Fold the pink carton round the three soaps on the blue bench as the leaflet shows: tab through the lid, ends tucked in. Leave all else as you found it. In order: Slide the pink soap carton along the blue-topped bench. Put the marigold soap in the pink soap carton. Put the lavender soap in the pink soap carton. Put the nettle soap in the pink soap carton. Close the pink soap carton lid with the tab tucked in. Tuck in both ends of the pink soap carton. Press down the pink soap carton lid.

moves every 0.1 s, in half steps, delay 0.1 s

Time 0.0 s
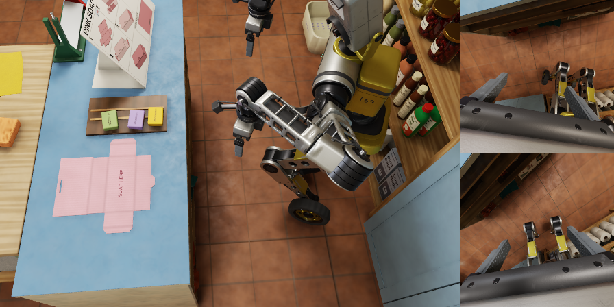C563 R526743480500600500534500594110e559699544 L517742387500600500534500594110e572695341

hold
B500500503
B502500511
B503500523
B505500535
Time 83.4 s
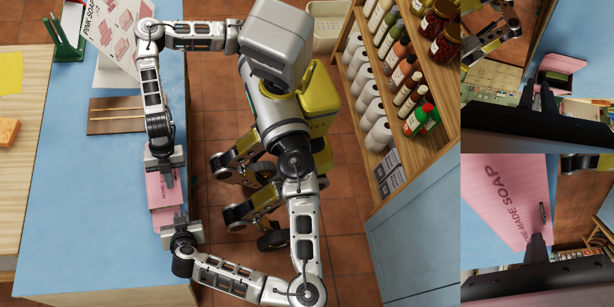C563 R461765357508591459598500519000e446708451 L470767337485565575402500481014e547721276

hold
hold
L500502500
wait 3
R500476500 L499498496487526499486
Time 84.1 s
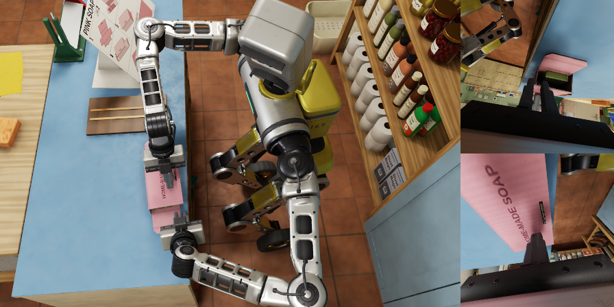C563 R461765357508591459598500519000e446708451 L470768337485565575402500481014e547722276

R499456506500496500500 L499496488474550499500e431500503
R490464537507472503500 L497496485466560500500
R483486572515446504500 L496498481465560503500
R479496587517432507500 L495498479466560507500
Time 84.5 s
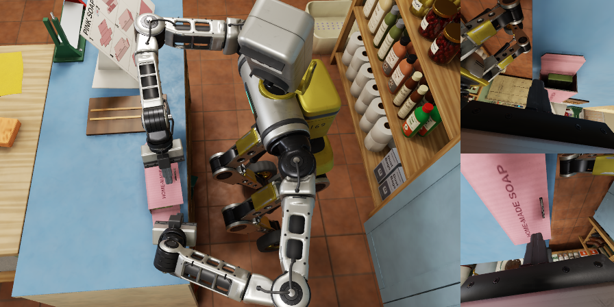C563 R461759360510592461596501527000e446705453 L470767335506576565400499510000e536722276

R477500588517428510500 L492500479468560511500
R475502589517428513500 L489502478469560515500
R473506589515430514500e502494538 L488504479470560517500
R471510587512430516500e504492544 L488506479472560520500
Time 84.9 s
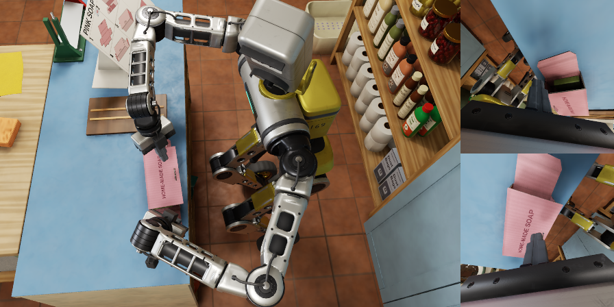C563 R456758379518596481570501571000e446706462 L468767330523590538415499552000e522720280

R471516587510430517500 L485508479478560524500
R471524583508430519500 L483510480480560527500
R472534577506430518500 L483512483481560528500
R475546568504430519500 L483516487485560531500
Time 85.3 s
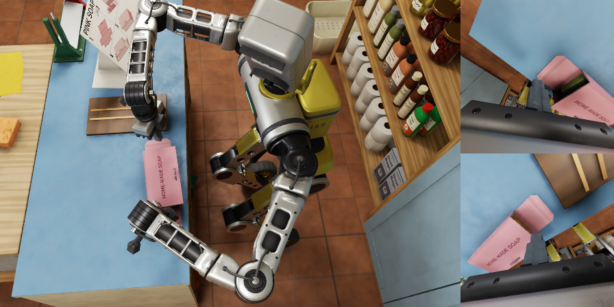C563 R450762397511599496526501597000e447706472 L465769325518598512446499584000e517719282

R478558555501434519500 L486520491489556530500
R486560535501458512500 L489532491494534519500
R493552517 L493542493
R497532507500498500500 L495532496e500504500
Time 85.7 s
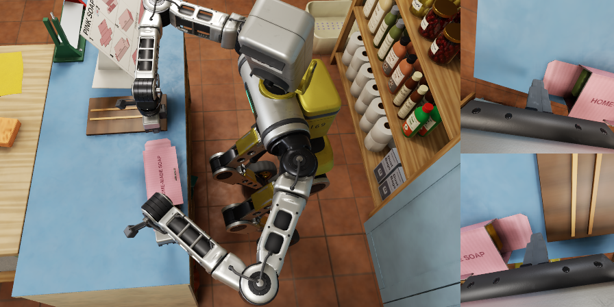C563 R445773409500600500482500598000e449711481 L462773323500600500481500598000e520720281

L499512498500500500500
hold
hold
hold
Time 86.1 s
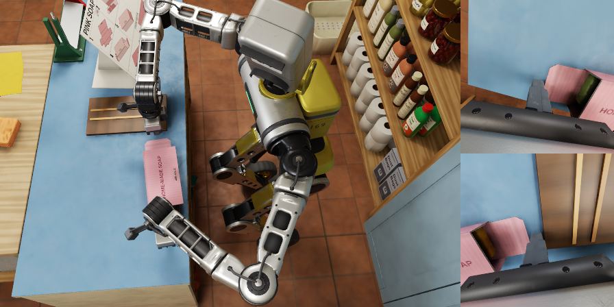C563 R445777410500600500481500598000e449713482 L462777323500600500481500598000e520721281

hold
hold
L500498500
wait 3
R499512496 L498512504
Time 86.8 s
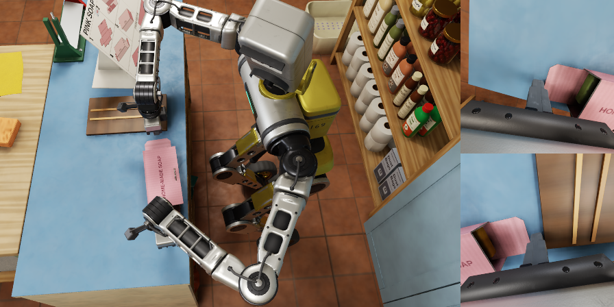C563 R445777410500600500481500598000e449713482 L462777323500600500481500598000e520721281

R499524491 L496524505
R500524493 L498524504
R502514496 L499514506
R501504492e497494490 L498504511
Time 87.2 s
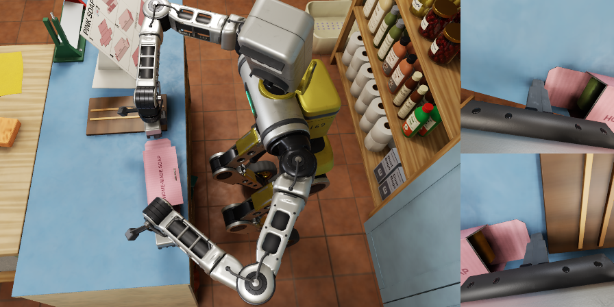C563 R445781409500600500481500598000e449715480 L461781323500600500481500598000e519722281

R502502486 L498500514
R503496488 L499496508
R503490490 L499488506
R501482492 L499480508
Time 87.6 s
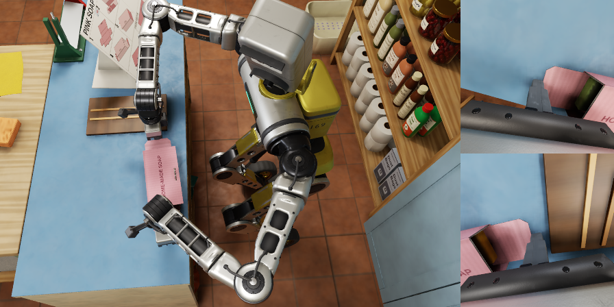C563 R445781408500600501481499598000e448714478 L461781325500600499481501598000e518723282

R503476490 L498476511
R503472488 L497474512
R504468485 L498470514
R503468480 L497468520
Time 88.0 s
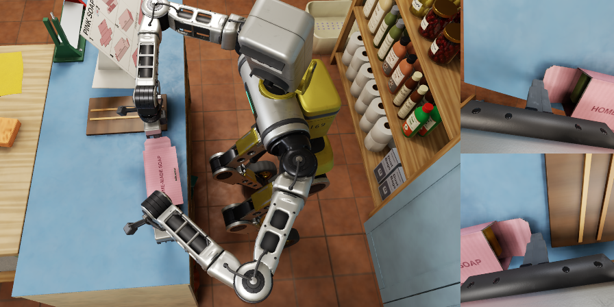C563 R445776406500600501481499598000e448712478 L461776326500600499481501598000e517721282

R504468475 L496468525
R505468469 L493470532
R506472464 L492472537
R508478460 L492478540
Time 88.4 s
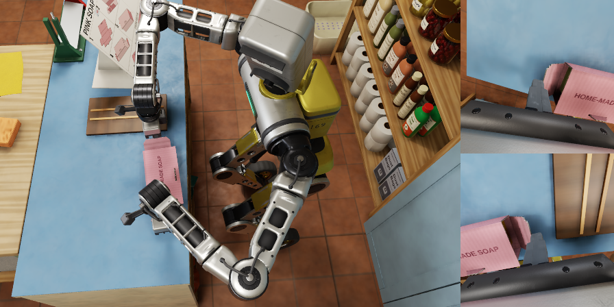C563 R446768402500600501481499598000e448709474 L460768331500600499481501598000e514719283

R508486463497500500500 L494486536504500499500
R501500494483500497500 L499502506517500503500
R494514526469500495500 L506514474529500506500
R493510535464500494500 L507510465537500508500
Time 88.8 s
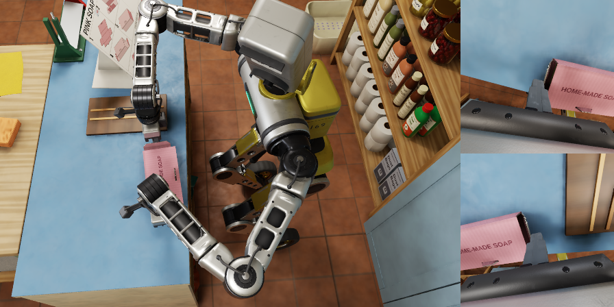C563 R447767398501600493481507598000e447708471 L459767334499600507481493598000e512719284

R495498523465500493500 L504496478535500507500
R498492511478500496500 L502494489521500505500
hold
hold
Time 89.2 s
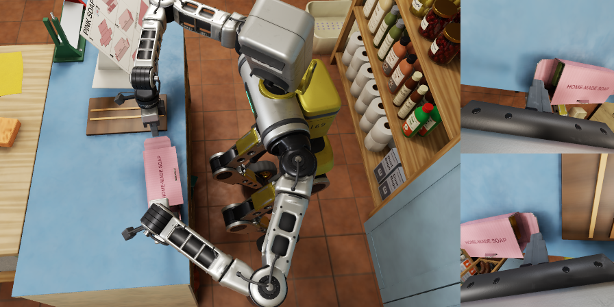C563 R446767402504596473482528594000e452714489 L460767330495596527482473595000e525721279

hold
R499508496496500498540 L498506504506500501540
R501514492492500496500 L497514507508500501500
R501522492 L499522508
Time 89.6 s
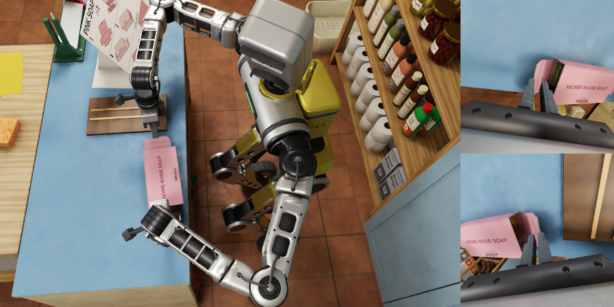C563 R446768402505596471482530594022e452714489 L460768331495595529482470594028e525721279

R503526490 L499524508e502502499
R501522492 L500522507
R501514494 L499516506
hold
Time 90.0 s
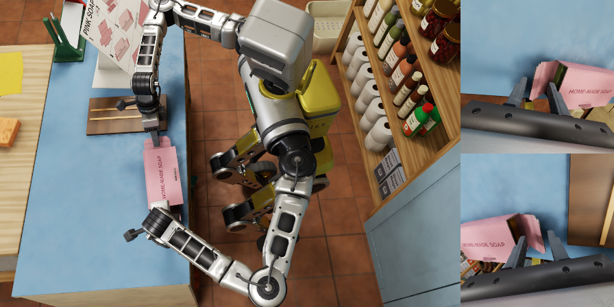C563 R446772400506595470482531593040e452717488 L460773332494595530482469593040e525722279

R500504500
hold
R500500500500500500460 L500500500500500500460
hold
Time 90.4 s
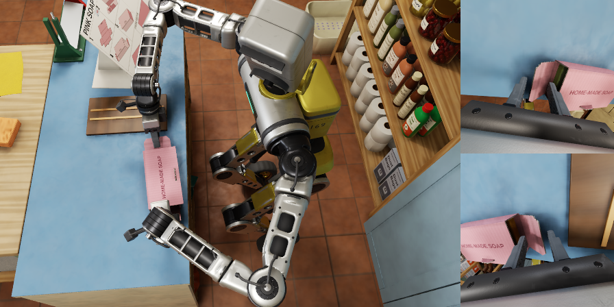C563 R447773400506595469482531593040e452718488 L459773332494595530482469593040e525723279

hold
hold
hold
hold
hold
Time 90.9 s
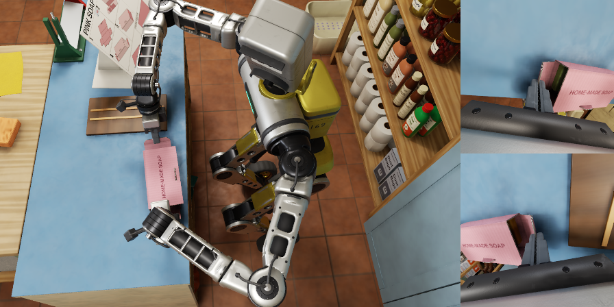C563 R447773400506595469482531593002e452718488 L459773333494595530482469593001e525723279

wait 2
R500504503511500502500 L500504497490500500500
R500506503521500505500 L500506497480500497500
R500506503525500504500e484478457 L499506496477500495500e481498504
R500508503525500504500 L500508497475500496500
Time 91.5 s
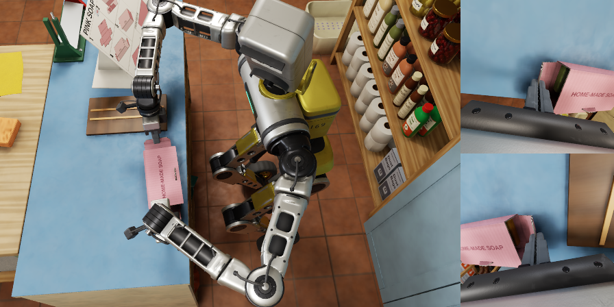C563 R447774400505597476482524595002e451717485 L460774332495597524482475595001e523723280

R500510503525500504500 L500508497474500494500
R500508503526500506500 L499508498474500494500
R500508503526500506500 L499510498474500494500
R498510501526500506500 L500510497474500494500
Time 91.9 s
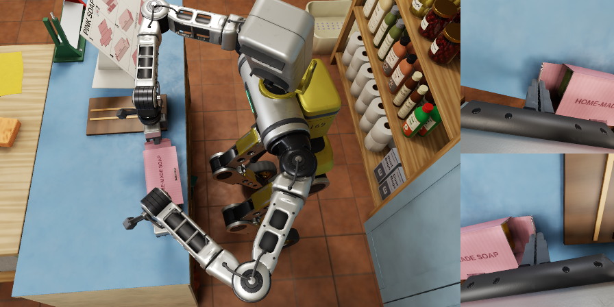C563 R446775400501600495481505598002e448713475 L460775332499600505481494598001e516722283

R500510500526500506500 L500510497474500494500e464492518
R500510500525500504500 L500510500474500494500
R500510500525500504500 L500508500475500496500
R500510500523500505515 L500508500478500496515
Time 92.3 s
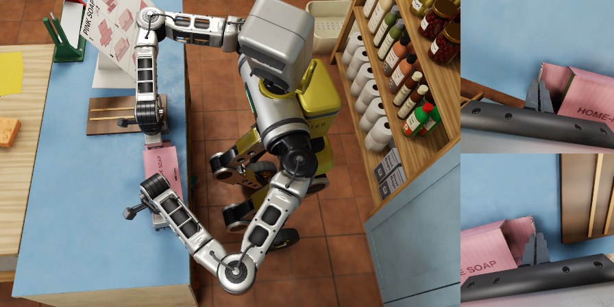C563 R446777401497599514482485597002e446711464 L460777332503599486481515597001e507721287

R500506500514500502500 L500506500486500498500
hold
R502500499500500500500
R502498499497500500500 L500498503503500500500
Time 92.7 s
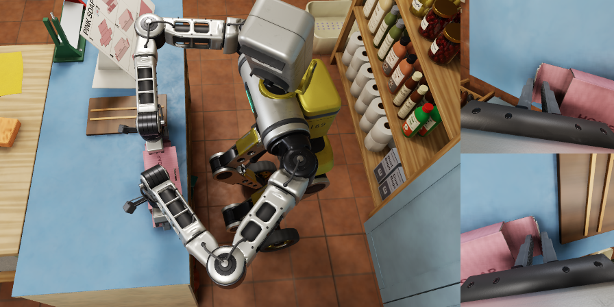C563 R446778401495597525482474595017e446711457 L460778331505597474481526595016e503721290

R502482499486500498500 L500482503514500502500
R500464500474500494500 L500464500526500506500
R497454507468500493500 L501454492533500505500
R496454515467504495536 L504454485533496505536
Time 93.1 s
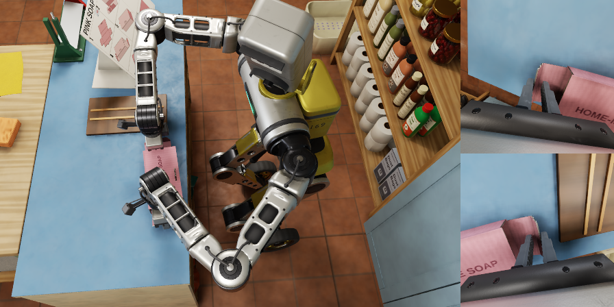C563 R446774401497599516482484597017e446710463 L460774332503599484481516597016e507720287

R493470525478526496500 L504470475521474505500
R492490530492552499500 L505490469507448503500
R492504533499564498500e510496535 L504504465501436502500
R492510533502566499500e509496530 L504510465500434500500e525496490
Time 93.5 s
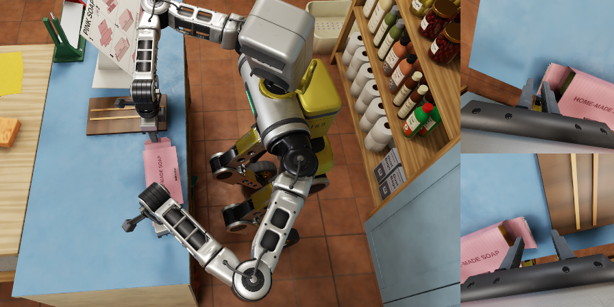C563 R445768405500600500501500600053e448709478 L460768327500600500462500593016e517719282

R494516526500566500500 L505516472500434500500
R496522518501560502500 L502522482500440500500
R495518511500538500500 L502518489500462500500
hold
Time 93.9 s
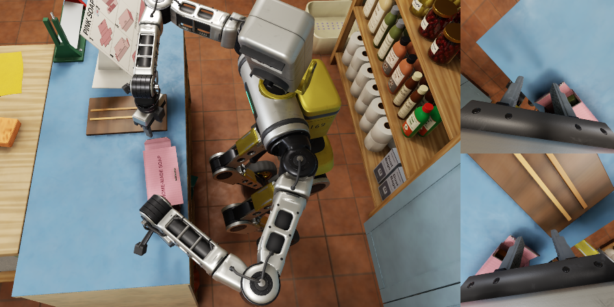C563 R444771411500600500547500589053e450710483 L461771321500600500424500565052e521719280

L500500500
hold
R502502499
R502508499 L498506504
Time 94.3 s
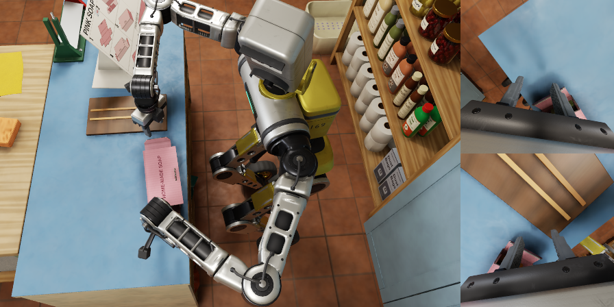C563 R444772412500600499552501586053e450710483 L461772320500600500420500560052e521720280

R503512493503500500500 L499512508
R503500483 L496502518
R506486474500502500500 L495488528500498500500
R508482467492512503500 L496484535505488506500
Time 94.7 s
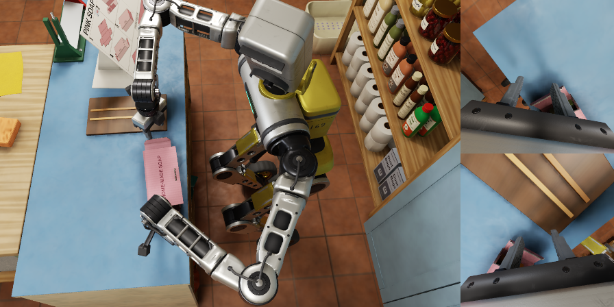C563 R444773409500600501552500585052e449710481 L461773323500600500420500560052e520720281

R512490462487524509500 L498490538509476513500
R515498459482542516500 L499498540511458519500
R517506458481556518500 L499506543511444522500
R513510463482564520500 L498510538509436526500
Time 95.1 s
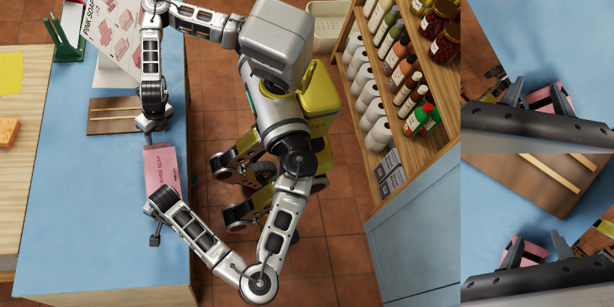C563 R447771401490599491570513570052e449710478 L460771331488599505409487539052e520720281

R511510470485562521500 L499510530506438525500
R506508478489538513500 L499506523504462516500e497502502
R504502485495514504500 L497500517
R501492494497502500500 L497490507504498499500
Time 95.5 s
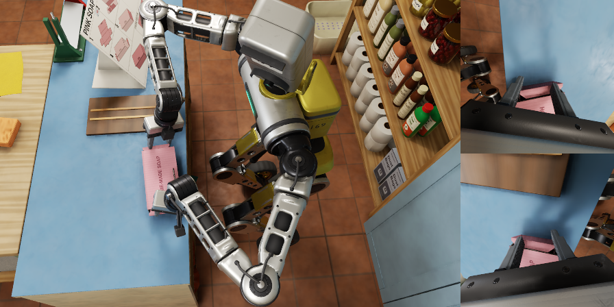C563 R449771396475596488587528540053e447710472 L460771337472596502404472505053e521722280

R500482500493500497500e504486516 L498480501507500500500
R501486494485500496500e506496525 L498484504514500502500
R503496488479500495500 L497494512520500503500
R505502479479498495500 L495502521522502504500
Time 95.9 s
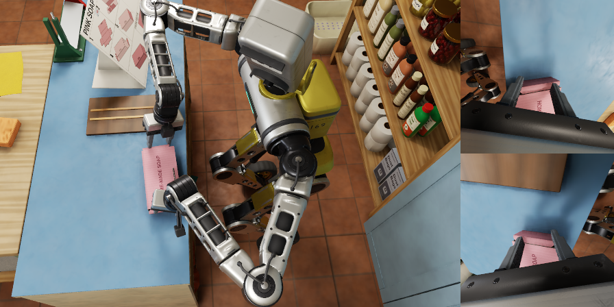C563 R449769394476595480588529538053e448709475 L460769339471595509404471503053e522721280

R504504478482498496500 L496506522518502504500
R503504483 L498506514511500502500
hold
hold
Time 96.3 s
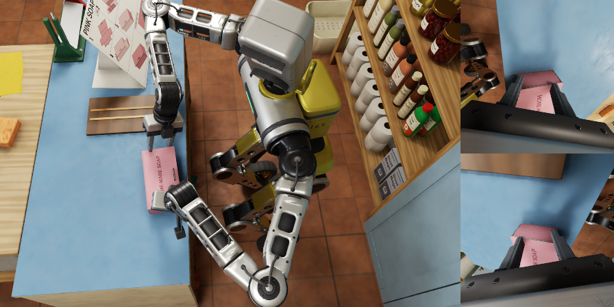C563 R450769391479593471588531536053e448712477 L459769342470593519405469500053e525722279

R499498508 L501496492
R496490522 L505488479
R496468540 L513468463
R501448549500502500540 L519448454500500500540
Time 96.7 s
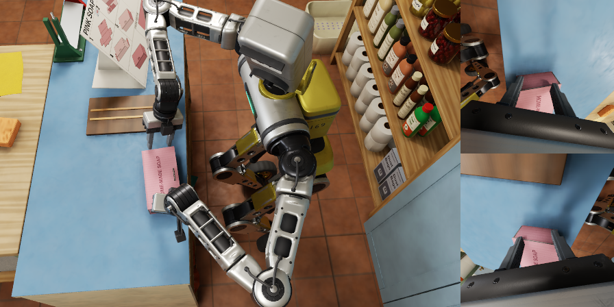C563 R450768394479593471588531536053e449712480 L460767339470593520405469500052e527722278

R507436551500502500540 L526436454500500500540
R515434551500500500540 L532434459500500500540
R518434549500500500519 L538434463500500500525
R520438545 L535438467
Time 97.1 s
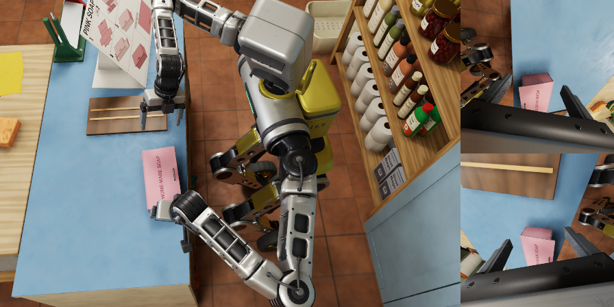C563 R452754405478593470588532535110e454706492 L466754330469593520405468500108e538717276

R514462527 L522462479
hold
hold
hold
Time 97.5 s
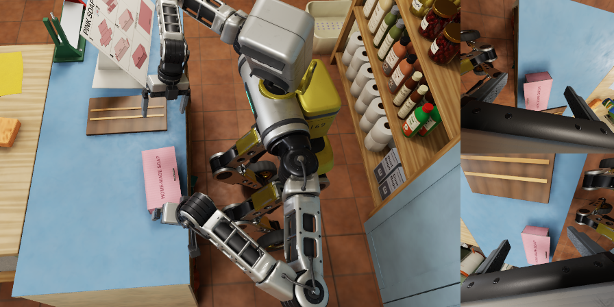C563 R454747410478593470588532535110e458703497 L470747326469593520405468500110e544715275

R500500500
L500500500
hold
hold
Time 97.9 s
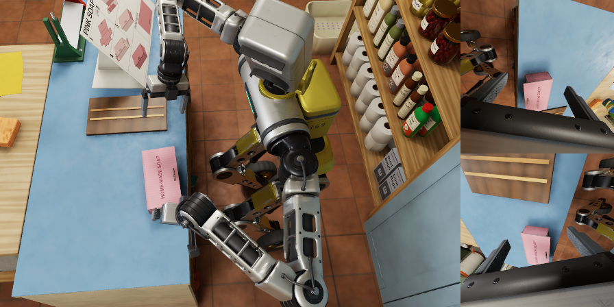C563 R454747410479593471588531535110e458703497 L470747326469593520405469500110e544715275

hold
hold
hold
hold
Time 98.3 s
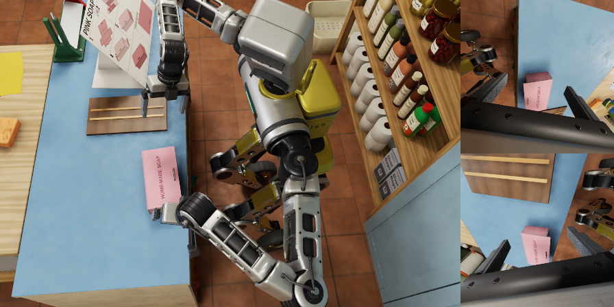C563 R454747410478593471588531535110e458703497 L470747326469593520405469500110e544715275

done
